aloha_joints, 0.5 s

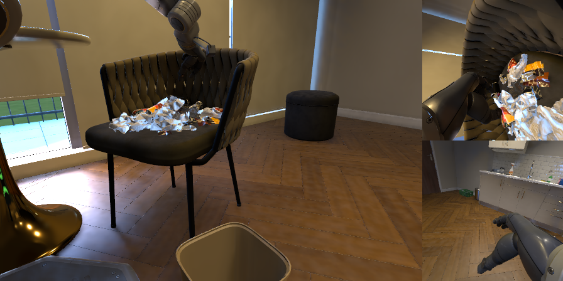R joints -82 46 65 116 -86 -76 67, 468 -190 795, 54 -12 -83, 19 -95 25, 96, tips 15 -12 123, 21 106 124, 4 106 125, -13 107 122, -28 104 102. L joints 33 91 -131 73 -136 68 -106, 591 388 624, -12 60 -79, -95 -30 -8, 26, tips 15 -18 124, 15 -75 126, 6 -43 75, -10 -40 66, -21 -39 59. Torso joints 342. Camera 135 -367 678, 56 77 -31, 80 -60 -2
[0.578, 1.588, -2.291, 1.276, -2.374, 1.179, -1.842, 0.27, 0.015, -0.018, 0.124, 0.015, -0.075, 0.126, 0.006, -0.043, 0.075, -0.010, -0.040, 0.066, -0.021, -0.039, 0.059, -1.426, 0.795, 1.126, 2.028, -1.509, -1.326, 1.170, 1.00, 0.015, -0.012, 0.123, 0.021, 0.106, 0.124, 0.004, 0.106, 0.125, -0.013, 0.107, 0.122, -0.028, 0.104, 0.102, 0.342]

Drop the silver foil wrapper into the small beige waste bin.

[0.600, 1.425, -2.315, 1.037, -2.621, 0.732, -1.993, 0.27, 0.015, -0.018, 0.124, 0.015, -0.075, 0.125, 0.006, -0.043, 0.075, -0.010, -0.040, 0.066, -0.021, -0.039, 0.060, -1.427, 0.793, 1.127, 2.028, -1.508, -1.326, 1.172, 1.00, 0.015, -0.012, 0.123, 0.021, 0.106, 0.124, 0.004, 0.106, 0.125, -0.013, 0.107, 0.122, -0.028, 0.104, 0.102, 0.343]
